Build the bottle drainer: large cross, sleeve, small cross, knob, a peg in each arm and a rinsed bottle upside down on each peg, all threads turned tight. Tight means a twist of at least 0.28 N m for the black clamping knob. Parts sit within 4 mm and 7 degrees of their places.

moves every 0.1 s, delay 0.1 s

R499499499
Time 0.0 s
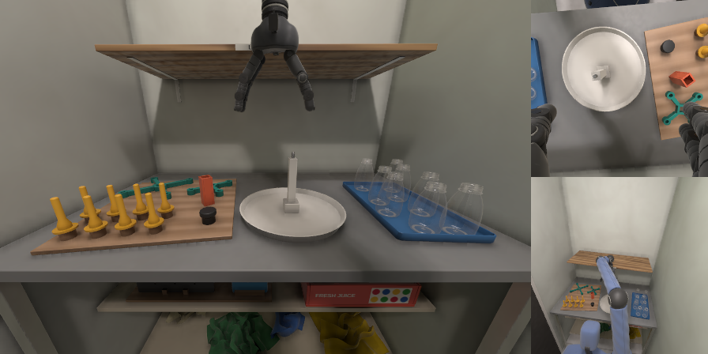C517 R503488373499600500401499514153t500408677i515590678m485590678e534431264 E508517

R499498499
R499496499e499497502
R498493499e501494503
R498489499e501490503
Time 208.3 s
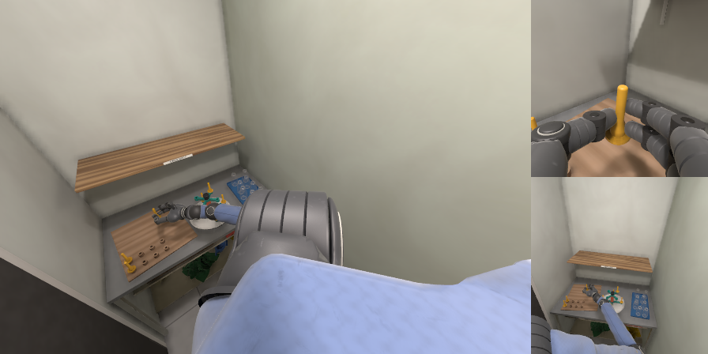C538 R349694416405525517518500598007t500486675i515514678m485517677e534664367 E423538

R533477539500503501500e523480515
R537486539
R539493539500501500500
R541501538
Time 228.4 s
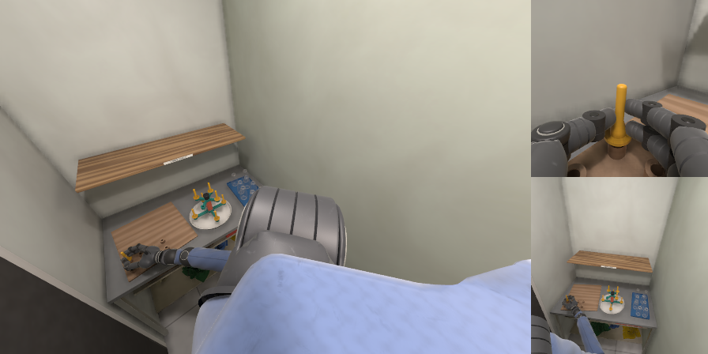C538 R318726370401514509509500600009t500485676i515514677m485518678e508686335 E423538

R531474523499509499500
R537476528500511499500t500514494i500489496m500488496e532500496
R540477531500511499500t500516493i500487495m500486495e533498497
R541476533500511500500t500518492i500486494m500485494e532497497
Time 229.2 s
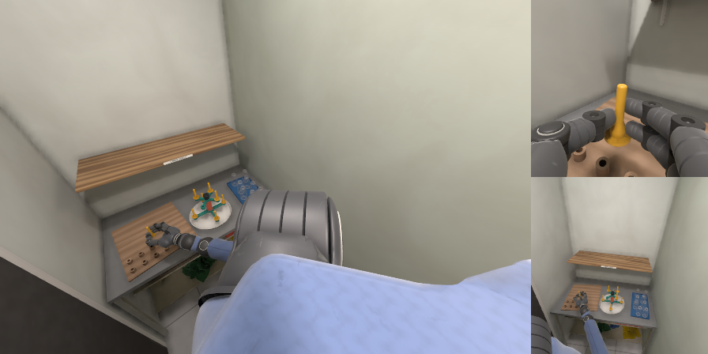C538 R348706394407516534535499594008t500485676i515514677m485518678e532684333 E423538

R538467528501509502500
R538467527500509502500
R539467527500509502500e524493499
R540469527500509501500
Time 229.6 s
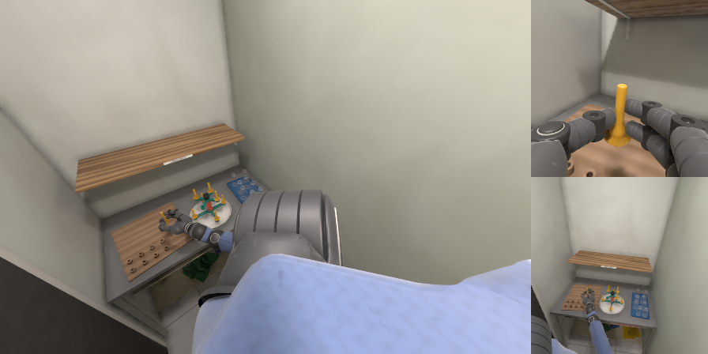C538 R367691409413514547548500588008t500485676i515514677m485518678e547681332 E423538

R541473529499509501500
R543479529499510501500
R543490530500510501500e519496491
R542503530500510501500e517497491
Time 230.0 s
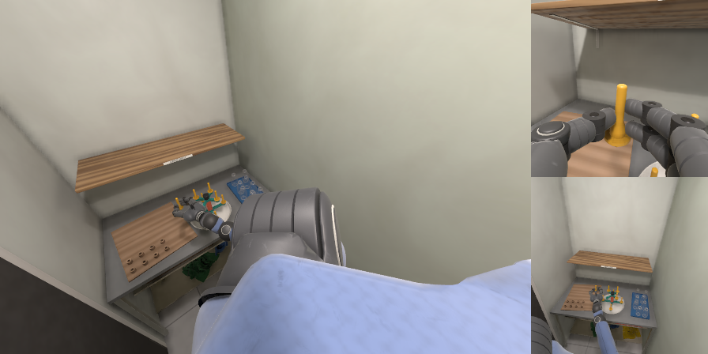C538 R386680422420514559560502580008t500485676i515514677m485518678e557678330 E423538

R536521528501509500500t500517493i500486495m500486495e511500490
R528532523501507499500t500518492i500485494m500485494
R520524516501505499500t500519491m500484494
R514510511501504500500t500514494i500489495m500488496
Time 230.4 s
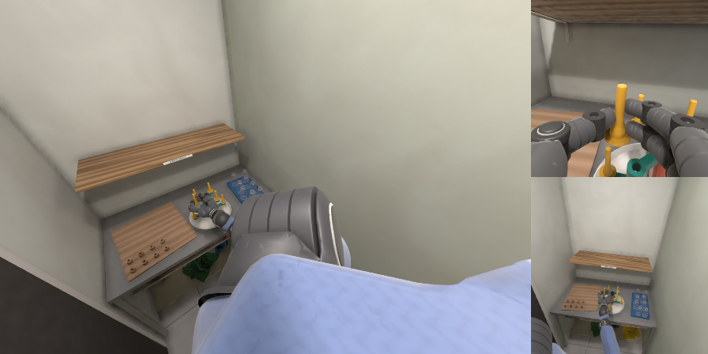C538 R400688434427514567567501574008t500485676i515514678m485518678e561677327 E423538

R508502505t500513495m500489496
R503498501
hold
R500498499
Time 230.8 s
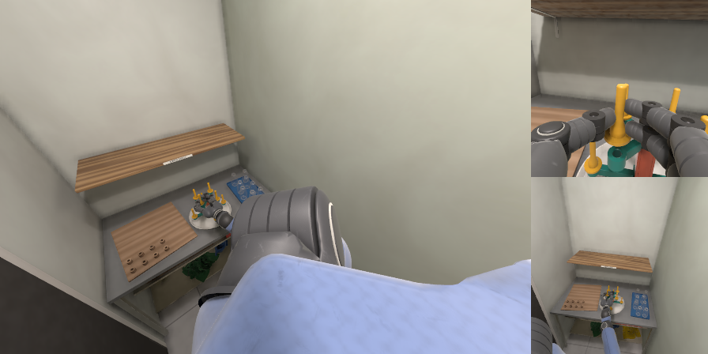C538 R404691437429514569570500572009t500485676i515513677m485518678e561678325 E423538

R500499498
R502503498
R503507497501500499500
R502510497
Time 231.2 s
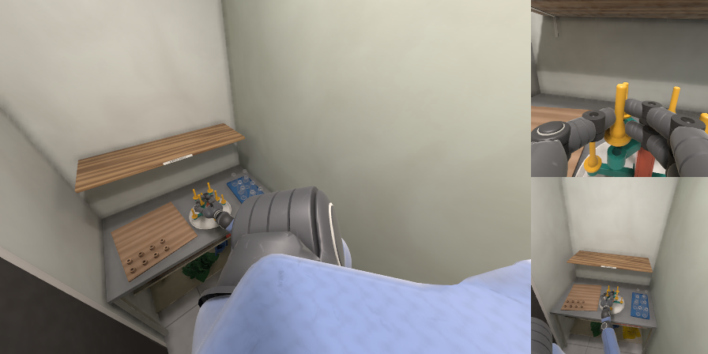C538 R404693437429514569570499571009t500485676i515513677m485518678e561678324 E423538

R501511498
R500513499
R500515499t500514494m500488496e497501500
R500516498t500516493i500487495m500487495e497501500
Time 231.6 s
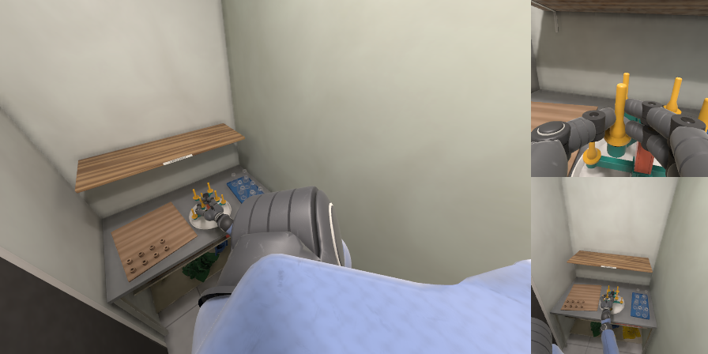C538 R404699437429513569570499571009t500485676i515514677m485518678e560679323 E423538

R500514499t500518491i500486494m500485494e497501500
R500513499t500520490m500484494e498501500
Ri500486494e499501500
hold
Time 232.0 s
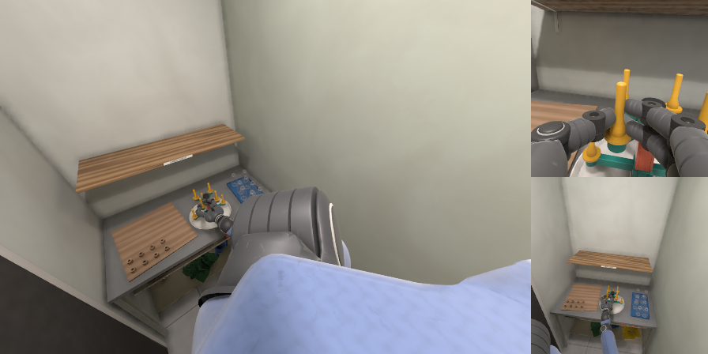C538 R404700438429512570570499571008t500485676i515513677m485518678e559679324 E423538

hold
R501505499t500510496i500493497m500492497
R501498499t500501500i500499500m500499500
R500497499t500499500i500502500m500501500
R500498498t500498500i500503500m500503500
